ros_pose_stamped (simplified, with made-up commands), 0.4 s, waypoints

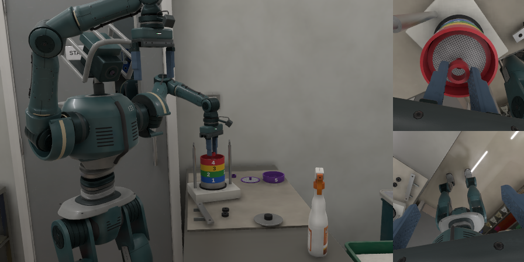R 408 -84 572, 0 0 -100, 0 -100 0, 110. L 169 463 211, 0 0 -100, 1 -100 0, 28. Base. Camera 1156 -792 601, -64 75 -18, 76 64 -3
right_pose: {position: {x: 0.4081, y: -0.0839, z: 0.5720}, orientation: {x: -1.000, y: 0.001, z: 0.000, w: 0.000}}
right_gripper: {position: 0.1100}
left_pose: {position: {x: 0.1686, y: 0.4631, z: 0.2105}, orientation: {x: -1.000, y: -0.007, z: -0.002, w: 0.000}}
left_gripper: {position: 0.0278}
base: {forward: 0.0000, left: 0.0000, turn_left: 0.000}

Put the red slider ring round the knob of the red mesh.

right_pose: {position: {x: 0.4083, y: -0.0837, z: 0.5716}, orientation: {x: -1.000, y: 0.001, z: 0.000, w: 0.000}}
left_pose: {position: {x: 0.1692, y: 0.4626, z: 0.1989}, orientation: {x: -1.000, y: -0.007, z: -0.002, w: 0.000}}
left_gripper: {position: 0.0240}
base: {forward: -0.0002, left: 0.0002, turn_left: 0.000}
